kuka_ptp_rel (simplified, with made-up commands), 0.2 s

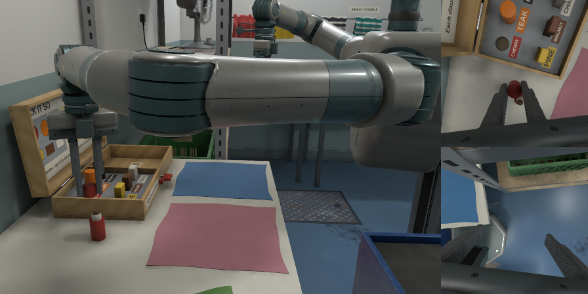R joints 115 64 -91 131 -68 99 -111, 418 -314 219, 0 0 -100, 0 -100 0, 128. L joints 95 47 -92 88 93 -91 -11, 666 335 95, 0 0 -100, -78 -62 -1, 28. Torso joints 610. Base. Camera 201 959 426, 26 -92 -31, -96 -28 1

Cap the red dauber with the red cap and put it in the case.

R: PTP_REL {A1 -0.02, A2 0.03, A3 -0.01, A4 -0.02, A5 -0.02, A6 0.00, A7 -0.05}
L: PTP_REL {A1 0.06, A2 1.58, A3 0.21, A4 1.54, A5 0.09, A6 -0.43, A7 6.60}
L: GRIP(20.4)
